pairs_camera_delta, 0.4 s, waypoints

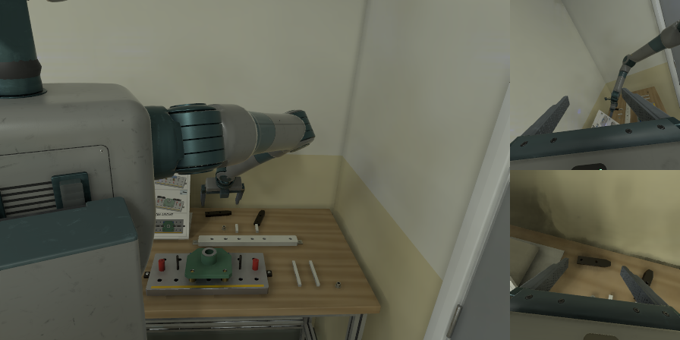R -140 127 1469, -17 50 85, 98 -3 22, 127. L -604 -232 909, 86 -9 50, 42 67 -60, 128. Base. Camera 805, 6 -91 -41

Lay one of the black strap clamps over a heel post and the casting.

R: position x=-10 y=+37 z=+47 rotation rx=+0.3 ry=-0.4 rz=-0.7 | L: position x=+0 y=+0 z=-1 rotation rx=+0.1 ry=+0.1 rz=+0.0 | base forward=+0 left=+0 turn_left=+0.0
